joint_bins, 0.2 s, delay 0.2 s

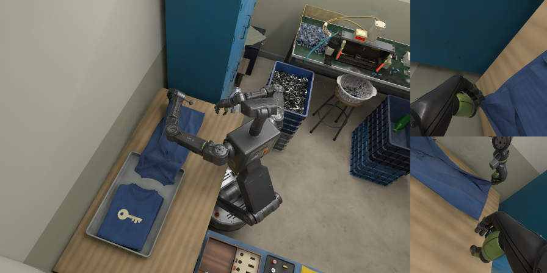R joints 71 51 -76 133 54 -72 48, 391 -98 900, -1 0 -100, 82 57 -1, 30, tips 14 24 124, 21 69 125, 4 69 125, -13 70 121, -27 72 109. L joints 81 27 -84 72 55 -52 0, 682 134 898, 33 32 -89, -71 71 -1, 0, tips 13 -50 120, 22 -56 126, 4 -53 125, -13 -49 122, -28 -50 109. Torso joints 369. Base. Camera -442 823 2490, 39 -37 -84, -58 -81 9

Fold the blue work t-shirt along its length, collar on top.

128 128 128 128 128 128 128 80 128 128 128 128 128 128 128 128 128 128 128 128 128 128 128 130 127 129 125 132 127 123 0 128 128 128 128 128 128 128 128 128 128 128 128 128 128 128 128 128 128 128
